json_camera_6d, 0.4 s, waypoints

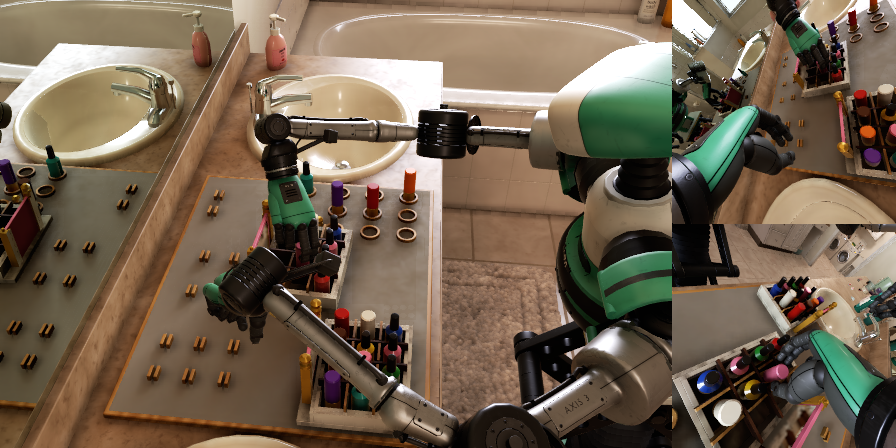R -62 40 1321, 0 76 65, 35 61 -71, 33, tips 15 23 124, 23 71 126, 6 71 126, -10 40 65, -22 39 58. L -121 149 1026, 0 77 64, 39 59 -71, 14, tips 15 -32 124, 24 -61 125, 6 -61 126, -10 -40 66, -21 -40 59. Base. Camera 972, -1 -77 -64
{"right": {"position": [-0.062, 0.040, 1.321], "rotation": [0.937, -0.228, 0.266, 0.350, 0.607, -0.713], "gripper": 0.033, "thumb": [0.015, 0.023, 0.124], "index": [0.023, 0.071, 0.126], "middle": [0.006, 0.071, 0.126], "ring": [-0.010, 0.040, 0.065], "little": [-0.022, 0.039, 0.058]}, "left": {"position": [-0.121, 0.149, 1.026], "rotation": [0.921, -0.253, 0.297, 0.391, 0.590, -0.707], "gripper": 0.014, "thumb": [0.015, -0.032, 0.124], "index": [0.024, -0.061, 0.125], "middle": [0.006, -0.061, 0.126], "ring": [-0.010, -0.040, 0.066], "little": [-0.021, -0.040, 0.059]}, "base": [0.000, 0.000, 0.000]}

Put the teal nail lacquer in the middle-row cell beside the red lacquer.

{"right": {"position": [-0.063, -0.017, 1.319], "rotation": [0.975, -0.144, 0.171, 0.223, 0.623, -0.750], "gripper": 0.020, "thumb": [0.015, 0.030, 0.123], "index": [0.023, 0.067, 0.125], "middle": [0.006, 0.067, 0.124], "ring": [-0.010, 0.040, 0.065], "little": [-0.021, 0.039, 0.059]}, "left": {"position": [-0.121, 0.149, 1.026], "rotation": [0.921, -0.253, 0.297, 0.390, 0.590, -0.707], "gripper": 0.014, "thumb": [0.015, -0.032, 0.124], "index": [0.024, -0.061, 0.125], "middle": [0.006, -0.061, 0.126], "ring": [-0.010, -0.040, 0.065], "little": [-0.022, -0.040, 0.058]}, "base": [0.000, 0.000, 0.000]}
